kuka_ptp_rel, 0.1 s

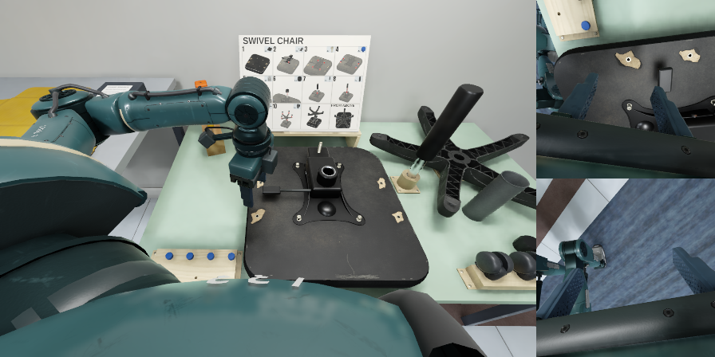R joints 86 105 -81 130 -86 93 -154, 267 -422 251, -1 0 -100, 0 -100 0, 110. L joints 65 61 -67 128 81 -98 -15, 351 232 201, 0 0 -100, 98 20 0, 66. Torso joints 260. Base. Head 32 48. Camera 96 41 587, 57 35 -74, 52 -85 0

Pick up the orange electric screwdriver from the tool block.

L: PTP_REL {A1 0.50, A2 0.96, A3 -0.02, A4 -1.07, A5 -0.77, A6 -0.70, A7 -3.78}
L: GRIP(70.3)
